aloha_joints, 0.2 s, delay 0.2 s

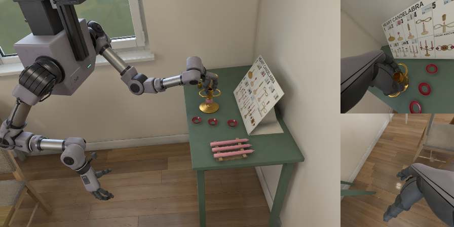R joints -46 12 132 0 -60 100, 242 -297 70, 36 55 -75, 26 -84 -49, 96, tips 15 -12 123, 26 105 124, 5 106 125, -16 106 122, -40 102 103. L joints 37 -9 72 -39 -89 55, 629 280 215, 0 -1 -100, -54 -84 1, 30, tips 15 -24 124, 22 -68 125, 5 -69 125, -11 -40 61, -27 -38 56. Torso joints 520. Base. Camera 784 -922 1033, -25 74 -62, 97 24 -10
[0.639, -0.162, 1.260, -0.679, -1.551, 0.966, 0.31, 0.015, -0.024, 0.124, 0.022, -0.068, 0.125, 0.005, -0.069, 0.125, -0.011, -0.040, 0.061, -0.027, -0.038, 0.056, -0.801, 0.207, 2.304, 0.001, -1.050, 1.745, 1.00, 0.015, -0.012, 0.123, 0.026, 0.105, 0.124, 0.005, 0.106, 0.125, -0.016, 0.106, 0.122, -0.040, 0.102, 0.103, 0.520, 0.000, 0.000, 0.000]

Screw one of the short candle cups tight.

[0.536, -0.033, 1.529, -0.172, -1.431, 0.214, 0.15, 0.015, -0.036, 0.122, 0.022, -0.063, 0.124, 0.005, -0.064, 0.123, -0.012, -0.042, 0.057, -0.027, -0.039, 0.053, -0.800, 0.205, 2.303, -0.001, -1.050, 1.744, 1.00, 0.015, -0.012, 0.123, 0.026, 0.105, 0.124, 0.005, 0.106, 0.125, -0.016, 0.106, 0.122, -0.040, 0.102, 0.103, 0.520, 0.000, 0.000, 0.000]
